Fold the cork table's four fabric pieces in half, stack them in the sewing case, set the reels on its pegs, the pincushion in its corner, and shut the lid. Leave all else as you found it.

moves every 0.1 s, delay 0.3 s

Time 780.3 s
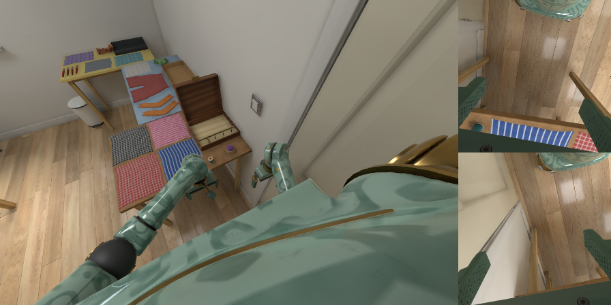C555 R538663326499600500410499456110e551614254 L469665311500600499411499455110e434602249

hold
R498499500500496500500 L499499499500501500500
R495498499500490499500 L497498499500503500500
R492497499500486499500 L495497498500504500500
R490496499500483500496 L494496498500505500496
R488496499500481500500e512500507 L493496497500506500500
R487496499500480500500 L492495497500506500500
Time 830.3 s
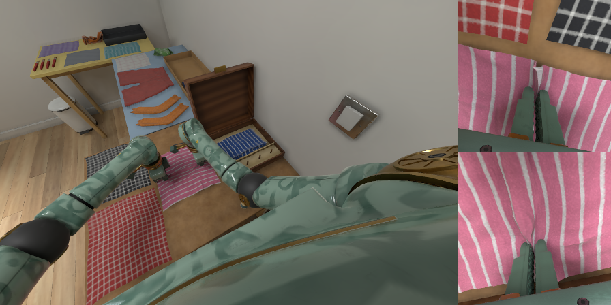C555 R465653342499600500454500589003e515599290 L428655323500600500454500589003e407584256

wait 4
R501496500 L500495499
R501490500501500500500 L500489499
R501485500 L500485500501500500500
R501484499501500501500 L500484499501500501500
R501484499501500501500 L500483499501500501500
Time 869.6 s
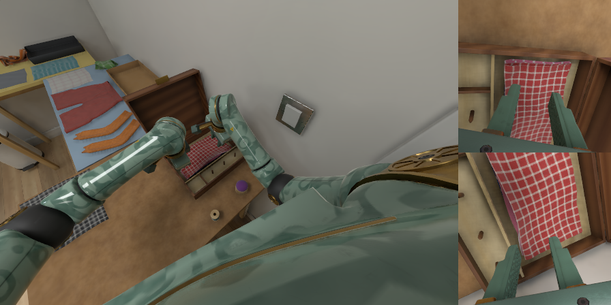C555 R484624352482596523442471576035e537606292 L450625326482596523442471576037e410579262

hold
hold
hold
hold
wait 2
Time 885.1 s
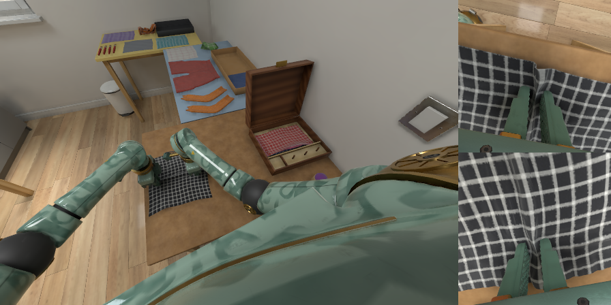C555 R461653331500600500469500595015e518602286 L421655318500600500468500595014e402585250

R500502500500500499497 L500501500500500500496
hold
R501502500500500500506 L500501500500500500505
R501502500500500500495 L500501500500500500495
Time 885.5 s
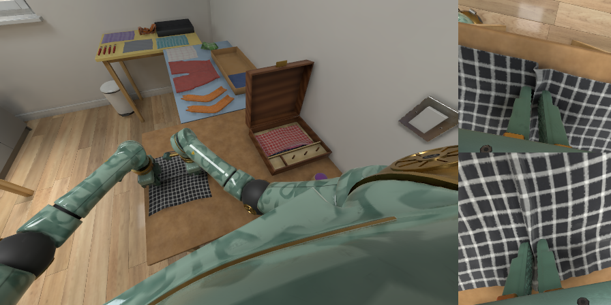C555 R461653331500600500469500595002e518602286 L421655318500600500468500595003e402585250

hold
hold
hold
hold
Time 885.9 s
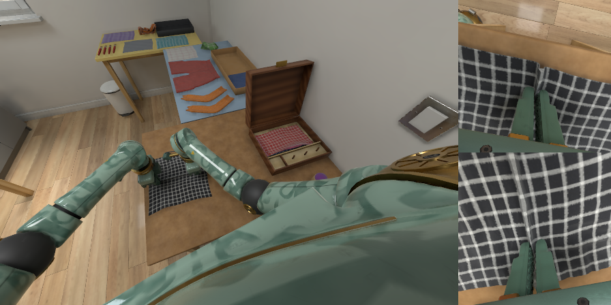C555 R461653331500600500469500595002e518602286 L421655318500600500468500595002e402585250

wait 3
R501496500 L501495499
R501490500501500500500 L501489499501500500500
R500485500 L500485500502500500500
R500484499502500501500 L499484499502500501500
R500483500502499501500 L500483499502500501500
R500483500502499501500 L500483499502500501500
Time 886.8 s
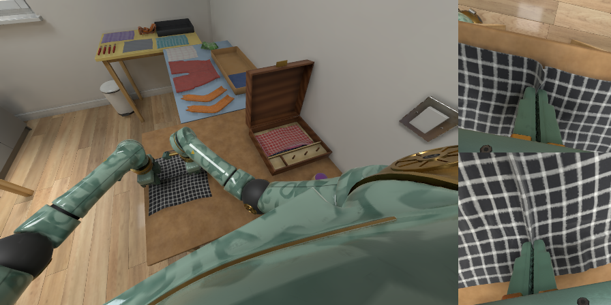C555 R461651331500600501469499595002e519602286 L421653318500600501468499595002e401584250

R500483500503500501500 L500482500503500501500
R501483500503500500500 L500482500503500501500
R501481500504499501500 L500481499503499501500
R500480501505499501500 L501480498504499501500
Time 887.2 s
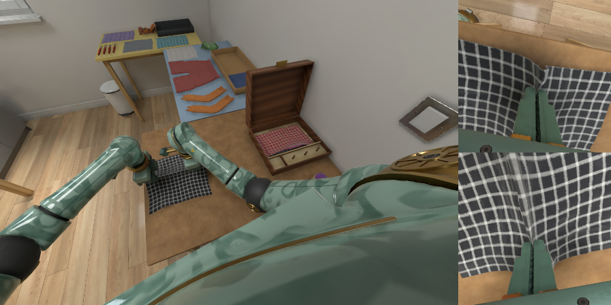C555 R461643331498600504468495595002e521602287 L421645318498600505468495595002e396582248

R501479501505499501500 L501479498505499502500
R501478501505498502500e508499511 L501479498506498502500
R501478501506497503500e509499511 L502478497506497502500
R501478502507497503500 L503478497507497503500
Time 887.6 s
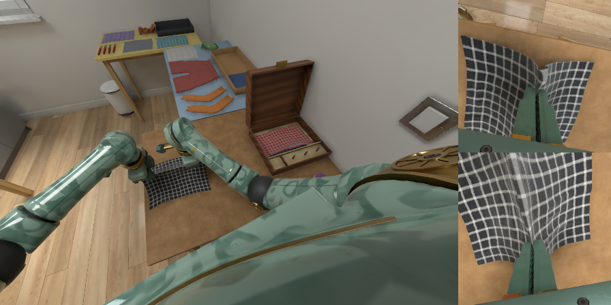C555 R461635331497599511467489594002e523602290 L421636317496599511468489594002e392579246

R501478503506497502500 L503479497506496503500
R501479502506497502500 L502479497506496503500
R501480503506496502500 L503479497506496502500e497497498
R501480503506496502500 L504480497505496502500
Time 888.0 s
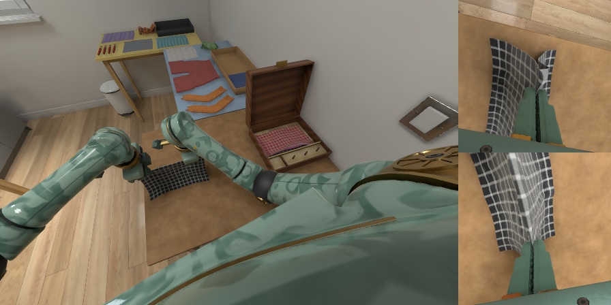C555 R462625332492598520464478591002e527602294 L422627316492598520464478591002e389577244

R502480504505495502500 L505481497505496503500
R503481504505495503500 L505482497505495503500
R503482504505494503500 L506482496505494503500
R503482504505494502500 L507481496505494503500
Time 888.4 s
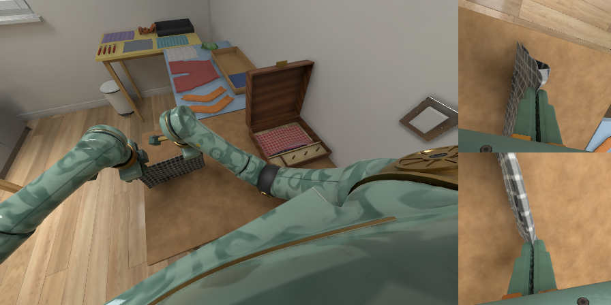C555 R462617333488595527461470587002e528601298 L424619316488596527460470587002e388576243

R503482505505494502500 L508482496505494503500
R503484505504494503500 L507484497504494502500
R502490503503496502500 L505490498502496501500
R501496501 L502496499501498501500
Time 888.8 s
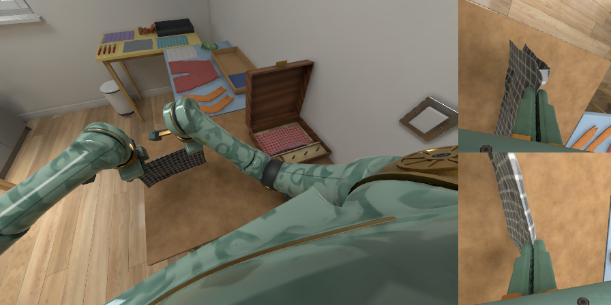C555 R463609335481593533454462581002e531599301 L426611314481592533455462580002e387573245

hold
hold
hold
B500499499
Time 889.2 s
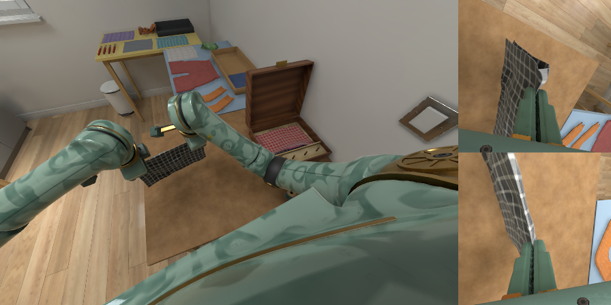C555 R464605336477591536451458576002e533599303 L428606313477590536451457576002e387571248

B501492492
B501481481
B501469469
B501459459
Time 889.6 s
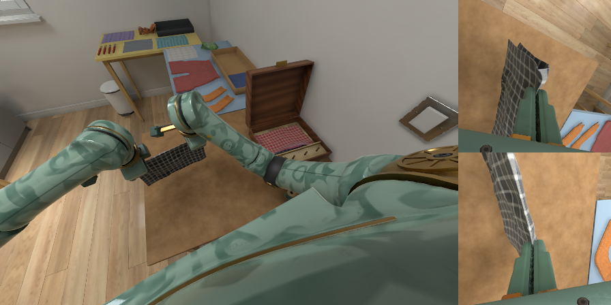C555 R464605336477591536451458576002e534599304 L429606313477590536451457576002e389571249

B502452451
B502447446
B501444444
B501444444
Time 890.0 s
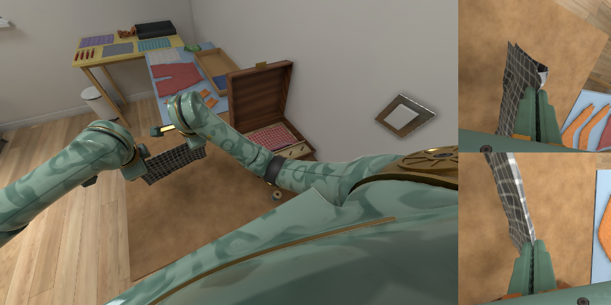C555 R464605336477591536451458576002e533599303 L429606313477591536451457576002e388571248

B501447446
B501453452
B501461460
B501471470
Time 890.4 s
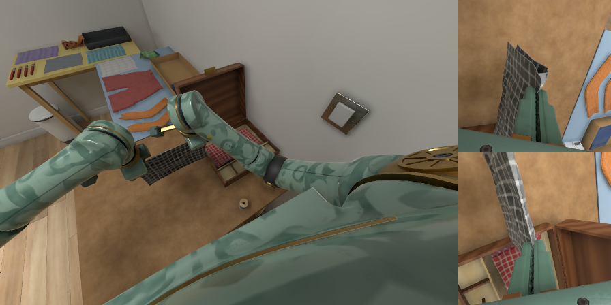C555 R464605336477591535451458576002e533599303 L428606313477591536451458576002e387571247

B501482481
hold
hold
hold
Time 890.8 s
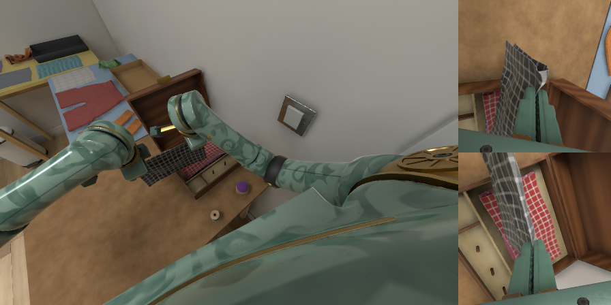C555 R463605336477591535451458576002e532599302 L428606313477590536451457576002e387571247

hold
hold
hold
hold
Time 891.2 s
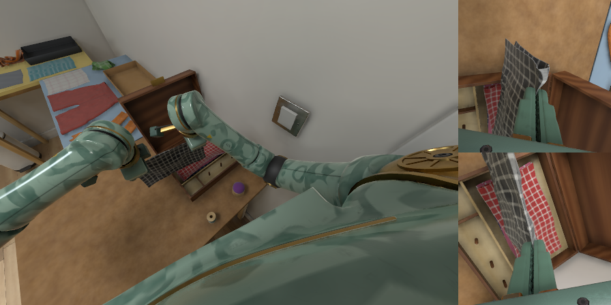C555 R464605336477591536451458576002e533599303 L429606314477590536450457576002e388571248

hold
hold
hold
hold
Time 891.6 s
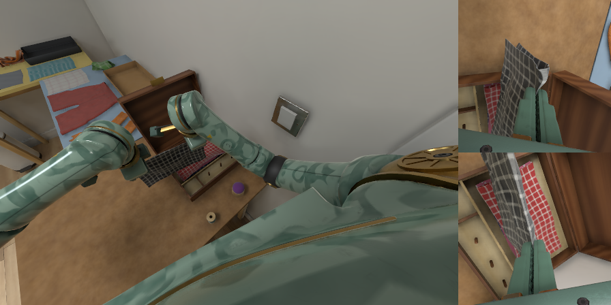C555 R464605336477591536451458576002e533599303 L428606313477590536451457576002e387571248

hold
hold
hold
hold
